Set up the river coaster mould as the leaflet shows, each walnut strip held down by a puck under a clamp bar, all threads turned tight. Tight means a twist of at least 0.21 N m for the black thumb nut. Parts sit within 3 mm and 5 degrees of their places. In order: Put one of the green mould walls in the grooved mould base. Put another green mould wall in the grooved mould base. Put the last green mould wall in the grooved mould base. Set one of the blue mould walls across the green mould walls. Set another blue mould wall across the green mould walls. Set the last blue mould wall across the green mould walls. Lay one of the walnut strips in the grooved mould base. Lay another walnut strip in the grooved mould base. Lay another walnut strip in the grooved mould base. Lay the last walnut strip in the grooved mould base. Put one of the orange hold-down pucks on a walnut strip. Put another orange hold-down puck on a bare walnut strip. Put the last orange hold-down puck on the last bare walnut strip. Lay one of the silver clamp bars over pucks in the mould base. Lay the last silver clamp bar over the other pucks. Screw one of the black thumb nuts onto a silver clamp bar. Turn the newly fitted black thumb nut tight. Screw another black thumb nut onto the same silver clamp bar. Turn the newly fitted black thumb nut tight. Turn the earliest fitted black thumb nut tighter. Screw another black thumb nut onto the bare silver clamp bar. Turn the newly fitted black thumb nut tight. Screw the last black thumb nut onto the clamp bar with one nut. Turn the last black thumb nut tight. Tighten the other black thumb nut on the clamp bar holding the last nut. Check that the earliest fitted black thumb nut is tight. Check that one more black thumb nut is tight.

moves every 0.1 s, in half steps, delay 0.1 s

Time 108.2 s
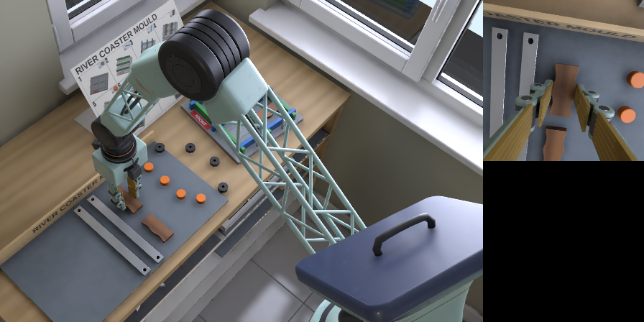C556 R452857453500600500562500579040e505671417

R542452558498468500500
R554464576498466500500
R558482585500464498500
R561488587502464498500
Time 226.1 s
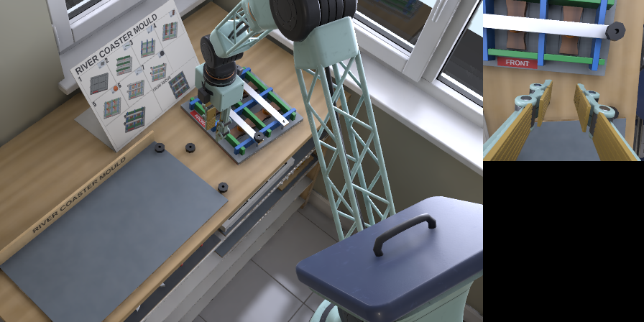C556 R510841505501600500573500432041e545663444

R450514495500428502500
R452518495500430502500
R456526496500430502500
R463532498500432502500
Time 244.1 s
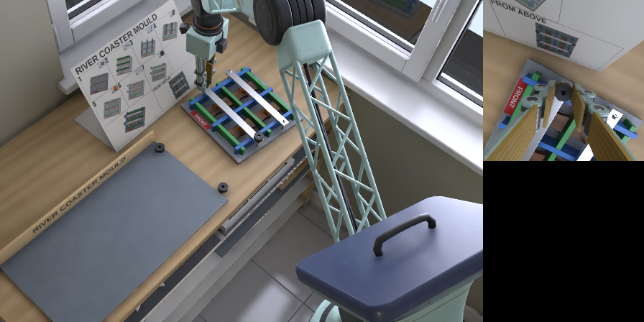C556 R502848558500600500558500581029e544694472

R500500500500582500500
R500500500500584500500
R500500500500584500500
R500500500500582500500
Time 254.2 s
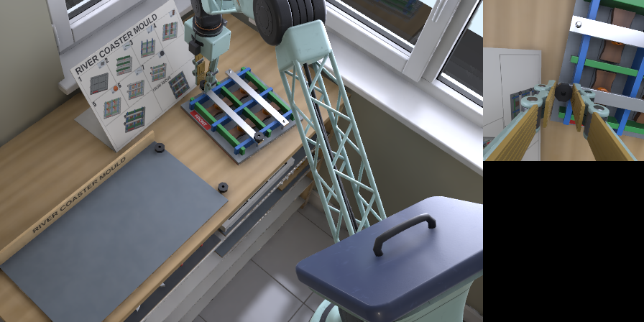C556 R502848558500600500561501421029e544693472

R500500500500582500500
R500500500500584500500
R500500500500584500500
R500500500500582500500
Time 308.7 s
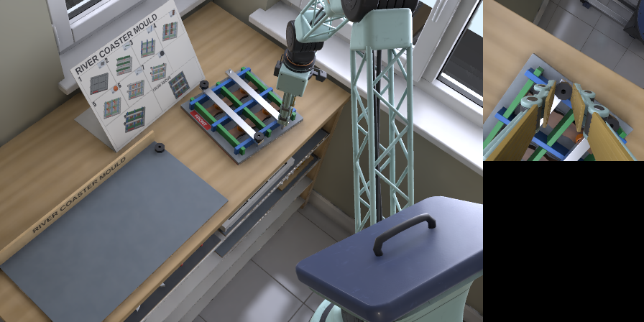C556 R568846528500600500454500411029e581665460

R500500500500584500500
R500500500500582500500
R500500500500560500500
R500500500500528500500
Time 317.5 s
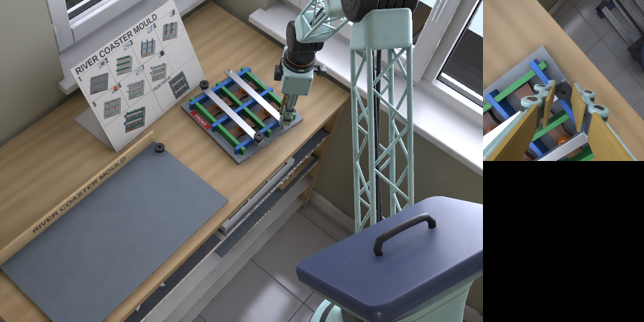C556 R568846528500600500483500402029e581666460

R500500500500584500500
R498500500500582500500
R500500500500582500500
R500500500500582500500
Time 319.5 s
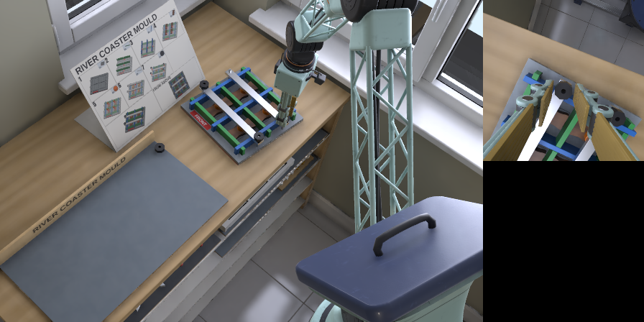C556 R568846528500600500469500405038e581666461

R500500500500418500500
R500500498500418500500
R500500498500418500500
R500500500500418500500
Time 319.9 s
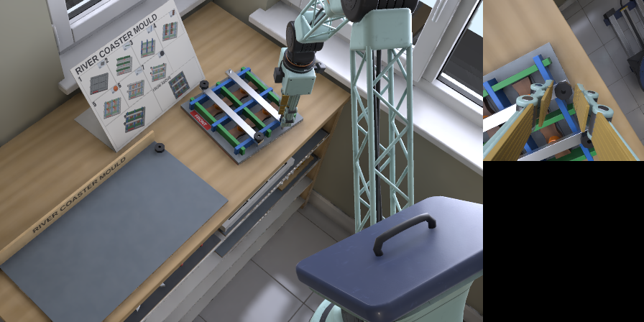C556 R568846527500600500529500404038e581665460

R500500500500418500500
R500500500500416500500
R500500500500416500500
R502500500500418500500
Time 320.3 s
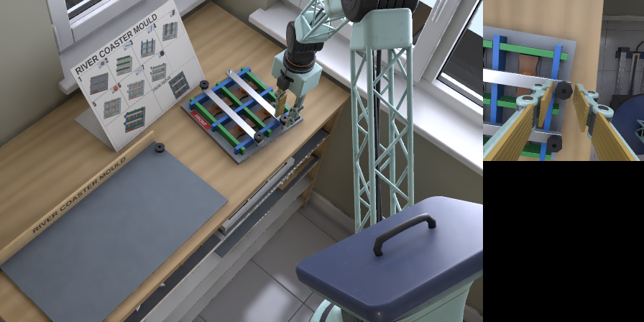C556 R567846528500600500579500439038e581665460

R502500500500418500500
R500500500500418500500
R500500500500418500500
R500500500500418500500
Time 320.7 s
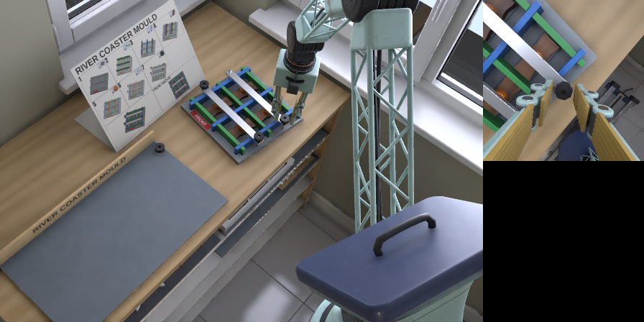C556 R568846527500600500600500496038e581665460

R500500500500418500500
R500500500500418500500
R500500500500416500500
R500500502500416500500
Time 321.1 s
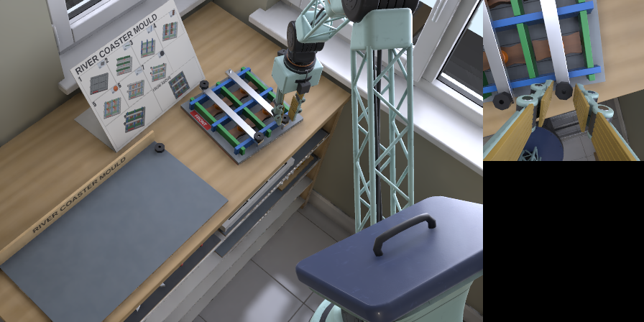C556 R568846527499600500584500554038e581665460

R500500502500418498500
R500500500500418498500
R500500498500418500500
R500500500500418500500
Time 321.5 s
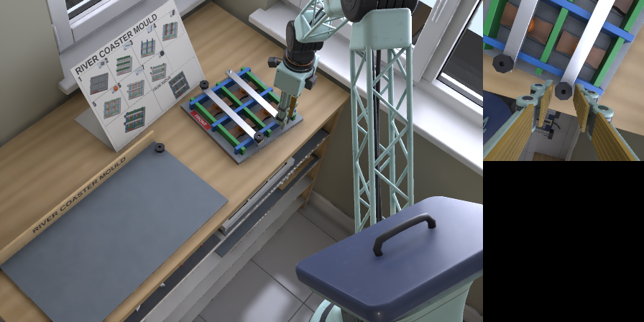C556 R568846528500600500537500593038e581666461

R500500500500418500500
R500500500500418500500
R502500500500418500500
R500500502500418500500
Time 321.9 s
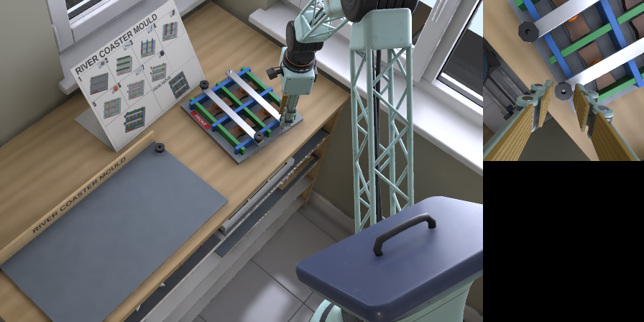C556 R568846528500600500477500597038e581666461

R500500500500416500500
R500500500500416500500
R500500500500418500500
R500500500500418500500
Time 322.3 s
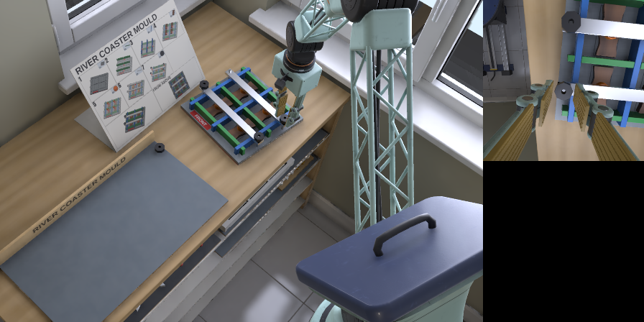C556 R568846528500600500425500566038e581666461

R500500500500422500500
R500500500500452500500
R500500500500484500500
R500500500
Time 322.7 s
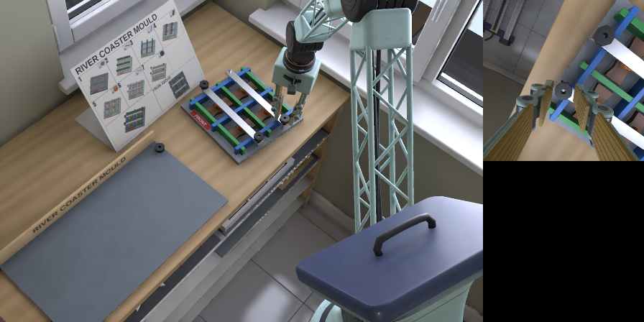C556 R568846528500600500406500534038e581666461

hold
R500500500500500500485
R500500500
hold
hold
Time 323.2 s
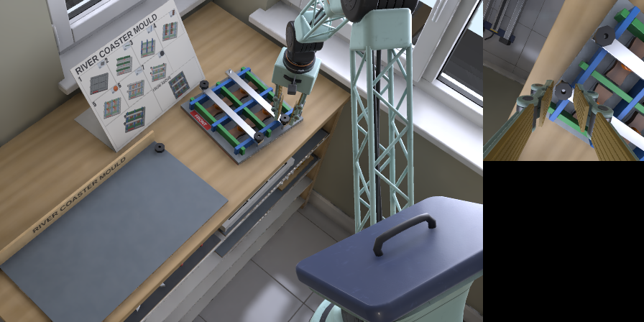C556 R568846528500600500406500534033e581666460

hold
hold
R500500500500506500492
R500500500500534500500
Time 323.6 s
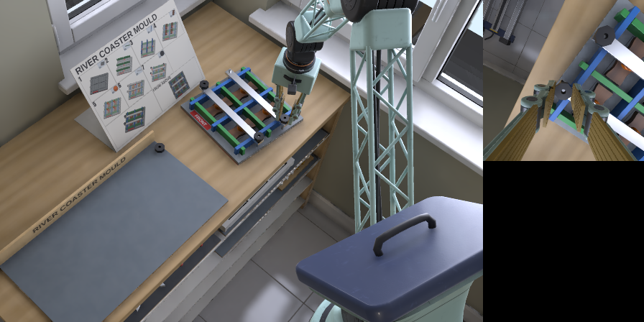C556 R568846528500600500406500535029e581666460

R500500500500566500500
R500500500500582500500
R500500500500582500500
R500500500500582500500
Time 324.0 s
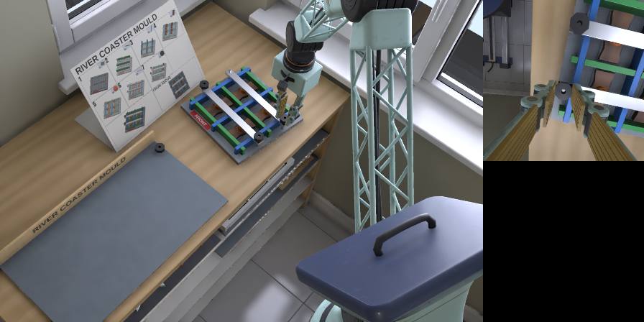C556 R568846528500600500438500578029e581666461

R500500500500582500500
R500500500500582500500
R500502500500582500500
R500500500500584500500
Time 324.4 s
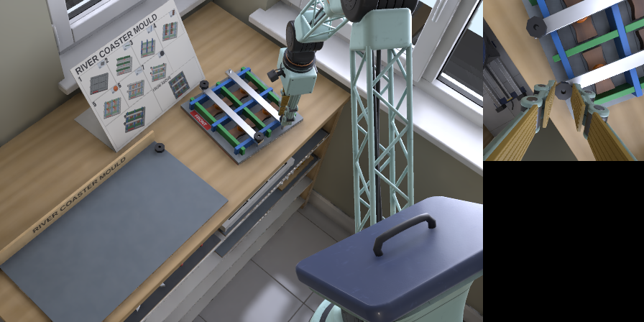C556 R568846528500600500487500599029e581666461

R500500500500584500500
R500500500500582500500
R500500500500582500500
R500500500500582500500
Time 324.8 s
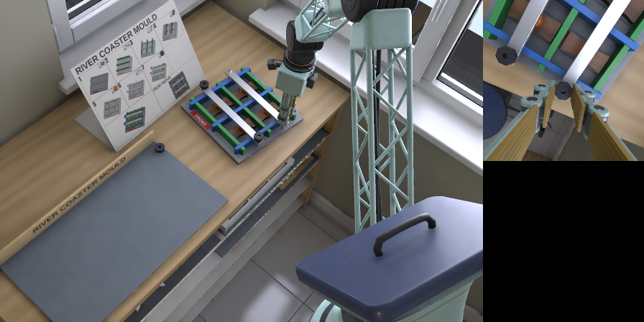C556 R568846528500600500553500585029e581666461

R500500500500584500500
R500500500500584500500
R500500500500582500500
R500500500500582500500
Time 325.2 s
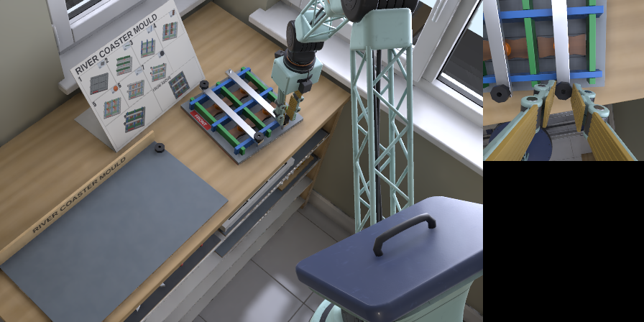C556 R568846528500600500589500545029e581666461

R500500500500582500500
R500500500500582500500
R500500500500582500500
R500500500500584500500
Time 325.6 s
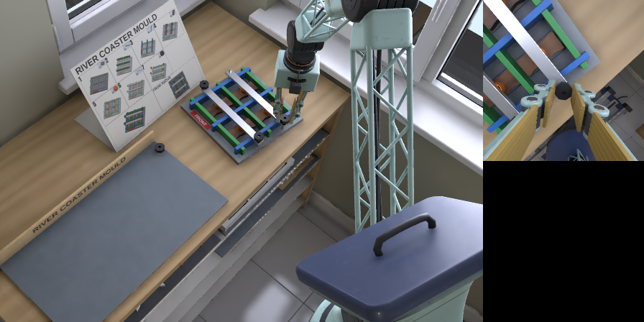C556 R568846528500600500599500486029e581666461

R500500500500584500500
R500500500500582500500
R498500500500582500500
R498500500500582500500
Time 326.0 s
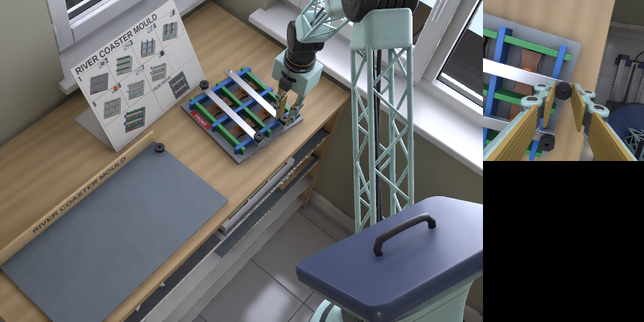C556 R568846528500600500573500431029e581666461

R498500500500582500500
R500500500500582500500
R500500500500584500500
R498500500500584500500
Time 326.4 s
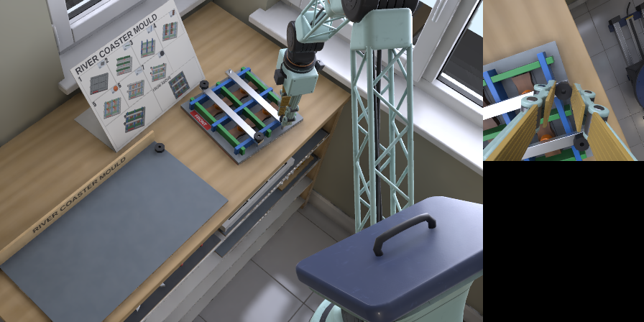C556 R568847528500600500512500401029e581666461

R498500500500582500500
R498500500500582500500
R500500500500582500500
R500500500500582500500
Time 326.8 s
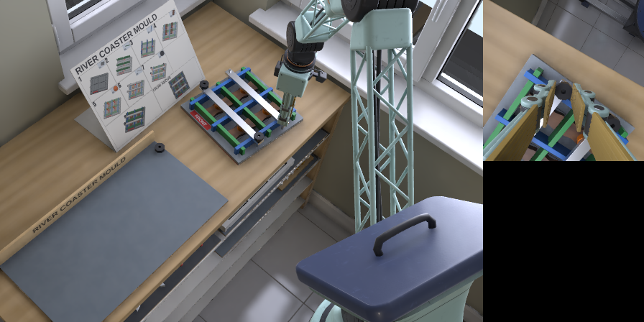C556 R568847528500600500453500412029e581666461

R500500500500584500500
R498500500500584500500
R498500500500570500500
R500500500500538500500
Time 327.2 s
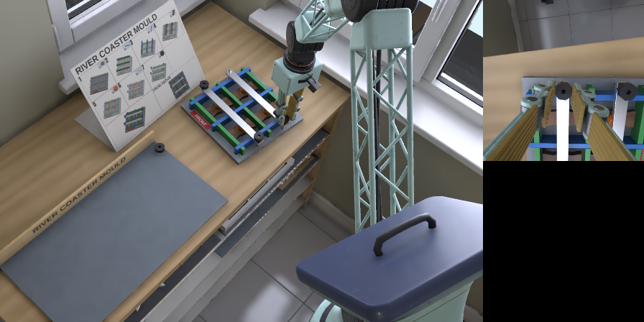C556 R568847528500600500414500448029e581666461

hold
hold
R498500500500500500510
R498500500500500500509
hold
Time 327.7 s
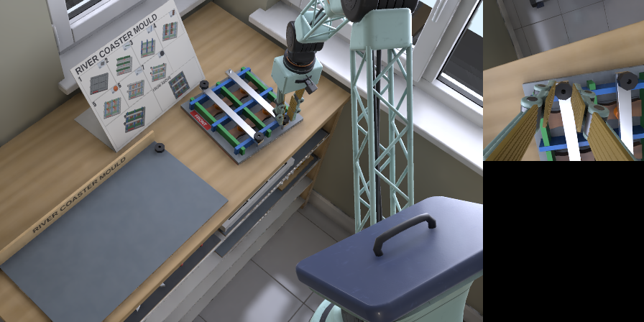C556 R568847528500600500409500458030e581666461

hold
R502500500500496500500
R500500500500472500500
R500500500500440500500
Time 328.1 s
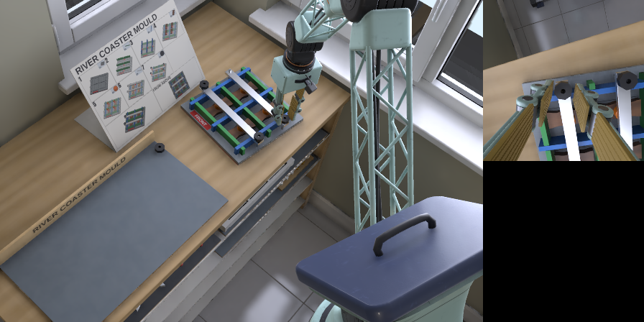C556 R568847528500600500411500454038e581666461

R500500500500420500500
R500500500500416500500
R500500500500418500500
R500500500500418500500
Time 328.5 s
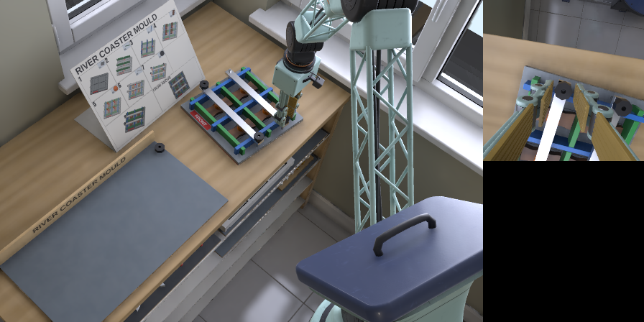C556 R568847528500600500443500418038e581666461

R500500500500418500500
R500500500500418500500
R500502498500416500500
R500500498500416500500
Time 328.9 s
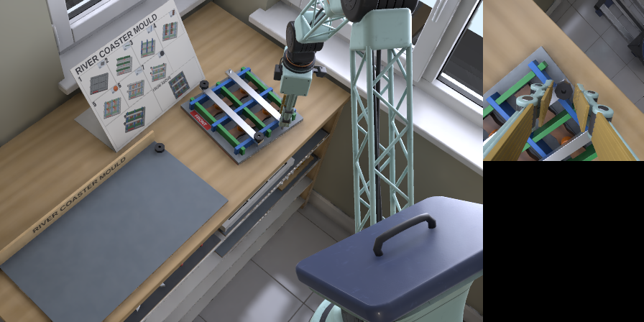C556 R568847528500600500509500400038e581666461

R500500500500418500500
R500500500500418500500
R502500500500418500500
R502500500500418500500
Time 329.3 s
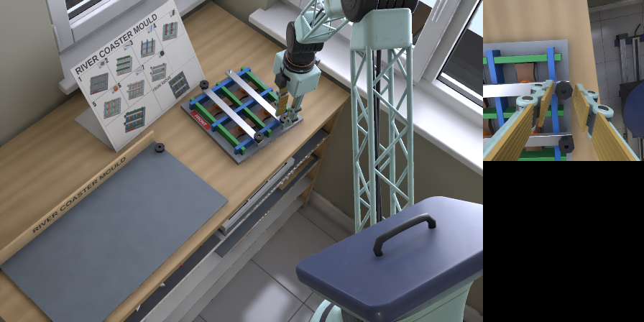C556 R567847528500600500559500419038e581666461

R500500500500418500500
R500500500500416500500
R500500500500418500500
R500500500500418500500
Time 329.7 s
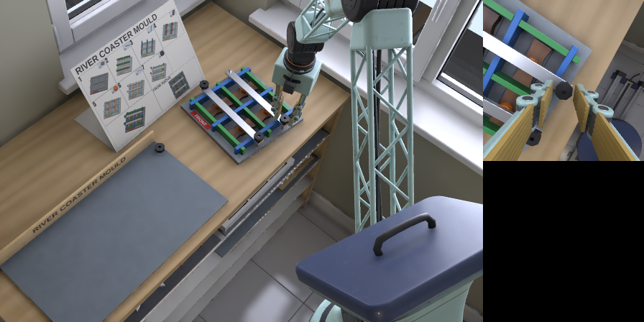C556 R568847527500600500597500476038e581666461

R500500500500418500500
R500500500500418500500
R502500500500416500500
R500502500500416498500
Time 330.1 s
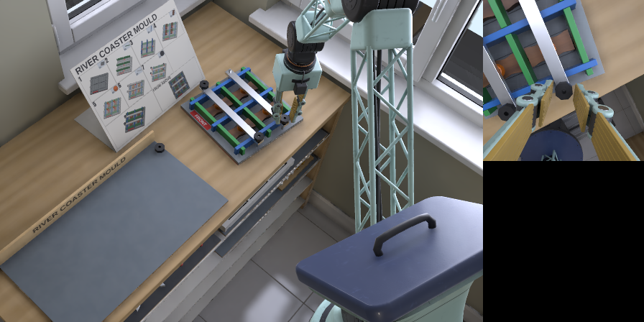C556 R568847527499600500596501528038e581666461

R500500500500418500500
R500500500500418500500
R502500502500418500500
R500500500500418500500
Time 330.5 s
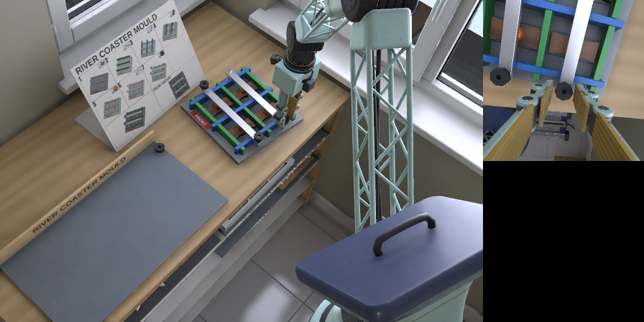C556 R568847527500600500555500583038e581666461

R500500500500418500500
R500500500500418500500
R498500500500418500500
R500500500500416500500
